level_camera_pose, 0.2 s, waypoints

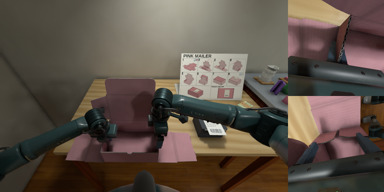R 60 479 315, 0 100 6, 1 6 -100, 104. L -172 557 339, 1 98 22, 100 0 -3, 2. Base. Head 0 40. Camera 574, 0 64 77, 100 0 0
R515620329500600506501506400104 L457639335501598522600500497002 B500500500 E500500

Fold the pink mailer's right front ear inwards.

R515622330500600503501503400104 L457640334502598520600499496031
